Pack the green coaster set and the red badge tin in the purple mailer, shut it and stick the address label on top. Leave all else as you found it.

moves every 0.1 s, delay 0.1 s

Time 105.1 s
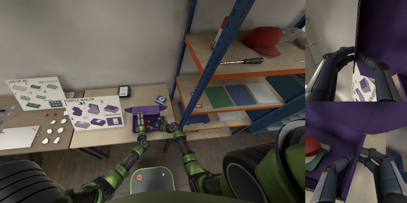C556 R516731362485561577585468542006t500490645i512517646m488509647e555658249 L477699360490457590495590543000t500506643i512491646m488491646e444658241 E494556

Rm500490496 L500499500495500499500
L499490497484499498500
Rt500511495i500494498m500489495 L499482496476500498500
L500478496473500497500
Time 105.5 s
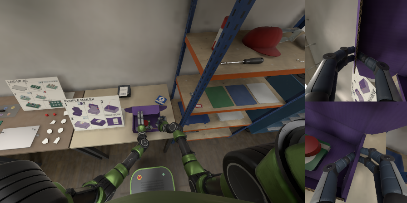C556 R516731362485561577585468542006t500490645i512518646m488509647e555658248 L477699361489461591495592539000t500507643i512491646m488491645e445658243 E494556

Rt500513494i500493498m500488495 L500476498472501496500
Rt500514493i500492498 L501479498475502496500
Rt500515492i500491497m500487494 L502487499
hold
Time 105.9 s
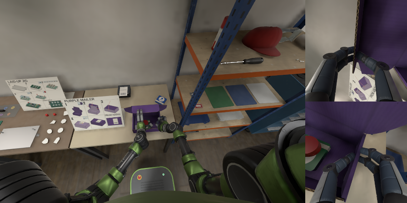C556 R516731362485561578585468542006t500490645i512517646m488509647e555658249 L477692360489488599499599512000t500507643i512492646m488492645e439657234 E494556

Rt500512494i500493498m500488495
Rt500510496i500495499m500490496
hold
hold
Rt500505498i500497499m500495498 L500495500495500500500t500497499i500505498m500505498
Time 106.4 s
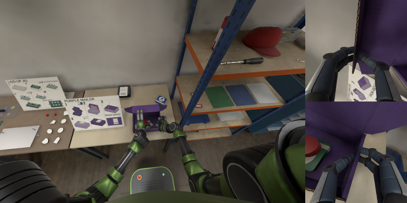C556 R516731362485561578585468542006t500490645i512518646m488509647e555658248 L477692360489493599500600507000t500507643i512492646m488492645e439657233 E494556

R500499499t500500499i500499500m500499500 L500490500490500499500t500501500i500501500m500501500
R500497498t500499500i500501500m500501500 L500486499487500499500t500501500i500498500m500498500
R500495497t500498500i500503500m500503500 L501485495486500498500t500503500i500497500m500497500
R500491496t500497500i500504500m500504500 L502484486486500498500t500504500i500496499m500496499
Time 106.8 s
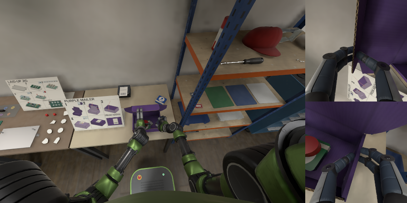C556 R516731362485562577585468542009t500488645i512519646m488510648e555658248 L477689361489502599500600498001t500508643i512490646m488490646e439657232 E494556

R501486495t500490500i500508500m500512499 L503482476485500498500t500509501i500492500m500492500
R502479492t500483500i500516500m500518499 L504481467484501498500t500518502i500484501m500484501
R505473492500500499500t500484500i500513500m500516499 L502481466483500498500t500518502i500484501m500484501
R514469498498497496500t500490500i500506500m500510500 L491484476484499497500
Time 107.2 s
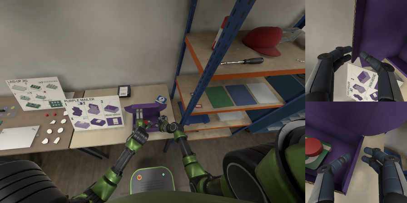C556 R516726361485562577585468542034t500476646i512530647m488523647e556658246 L478685354490519598502598482026t500521645i512479646m488479646e437657230 E494556

R525467507495493492500i500499500 L478489492485497495500
R537462522490487484500i500496500 L463495513482493490500
R543458534485481477500 L454500528477489485500t500501500i500499500
R540454547481476471500 L451505536471486480500t500501500
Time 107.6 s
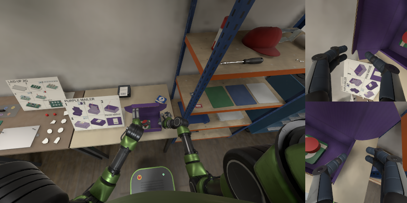C555 R523716364484567572577463551044t500469646i512531647m488530647e555658246 L471682352488537592510593464043t500530646i512471647m488470647e438657230 E494556

R531454553479475469500 L452509538466485477500
R509461548481479473500 L454511539464485475500
R488471536485485479500 L458511540464485475500
R474485520491491487500 L465512538469487479500
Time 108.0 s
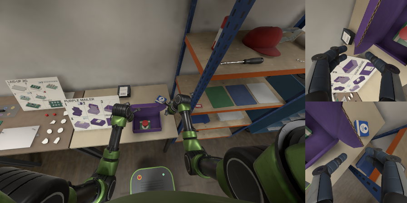C556 R532704377491584554549456576044t500469646i512530647m488530647e553656271 L456686363488569571538570439043t500531646i512471647m488470647e445658247 E494556

R472495507 L474514534475490484500
R477502500 L485521523484494490500
R484503497 L495529512
R491502498 L501532504
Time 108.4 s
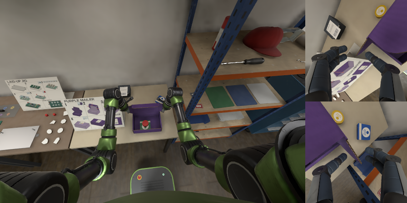C556 R524703380495587549541457580044t500469646i512530647m488530647e550653282 L449692372495586550555544429044t500531646i512471647m488470647e445653270 E494556

R496501498 L504531500
L503524500
L502518499
L501510499
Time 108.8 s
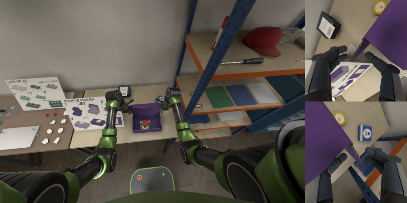C556 R522703380495587549541457580044t500469646i512530647m488530647e548653282 L449701373495587549555543429044t500531646i512471647m488470647e444653272 E494556

hold
R500499499
hold
hold
Rt500505500i500495500m500495500 Lt500495500i500505500m500505500
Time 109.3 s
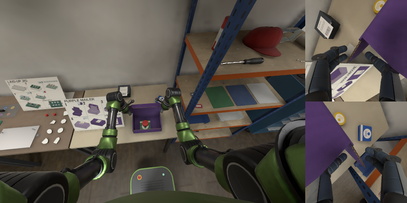C556 R522703380495587549541457581044t500469646i512530647m488530647e549653282 L450703373495587549555543429044t500531646i512471647m488470647e444653272 E494556

hold
Rt500505500i500495500m500495500 Lt500495500i500505500m500505500
Rt500505500i500495500m500495500 Lt500495500i500505500m500505500
Rt500505500i500495500m500495500 Lt500495500i500505500m500505500
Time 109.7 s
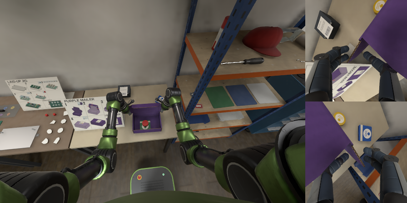C556 R522703380495587549541457581034t500474646i512525647m488525647e549653282 L450703373495587549555543429033t500526646i512475647m488475647e444653272 E494556

Rt500505500i500495500m500495500 Lt500495500i500505500m500505500
Rt500505500i500495500m500495500 Lt500495500i500505500m500505500
Rt500505500i500495500m500495500 Lt500495500i500505500m500505500
Rt500505500i500495500m500495500 Lt500495500i500505500m500505500
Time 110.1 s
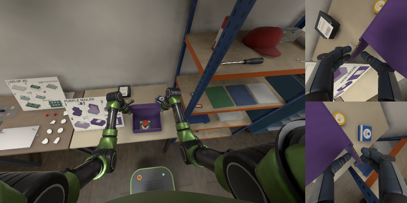C556 R522703380495587549541457580022t500480646i512519647m488519647e549653282 L450703373495587549555543429021t500520646i512481647m488481647e444653272 E494556

Rt500505500i500495500m500495500 Lt500495500i500505500m500505500
Rt500505500i500495500m500495500 Lt500495500i500505500m500505500
Rt500499500i500495500m500495500 Lt500495500i500505500m500506500
Rt500499500i500495500m500499500 Lt500495500i500505500m500501500
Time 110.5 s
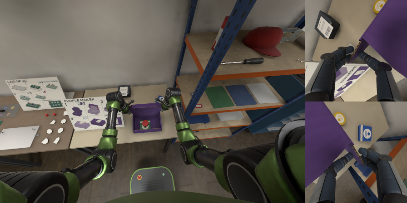C556 R522703380495587549541457581012t500485646i512513647m488514647e549653282 L450703373495587549555543429010t500514646i512488647m488486647e444653272 E494556

Ri500495500 Lt500500499i500505500
Ri500495500 Li500505500
Ri500495500 Lt500501499i500506500
Rt500503499i500499499m500497499 Lt500493498i500503498m500506498
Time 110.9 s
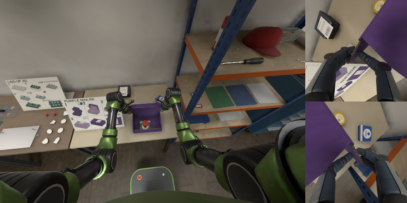C556 R522703380495587549541457581010t500484646i512508647m488514647e549653282 L450703373495587549555543429008t500514645i512493647m488485647e444653272 E494556

Rt500508497i500496498m500493498 Lt500488496i500505496m500510496
Rt500513495i500493496m500490496 Lt500487495i500505496m500511496
Rt500512495m500489496 Lm500511496
R500499497500504502500i500494498m500489496 L500499498501496498500t500489495i500506497m500511495
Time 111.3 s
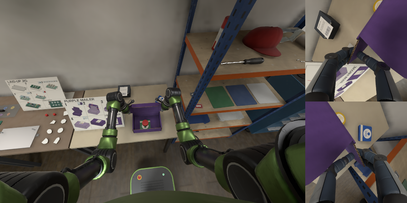C556 R522703380495587549541457581002t500488644i512503645m488512646e549653282 L450703373495587549555543429002t500510644i512495645m488487647e444653272 E494556

R501499494500511506500i500495498m500489496 L501499495502489494500m500511496
R500500490501520511500 L502500491504481488500
R500500485503528517500 L503500487507472483500
R498501482506534522500 L505501483510467479500
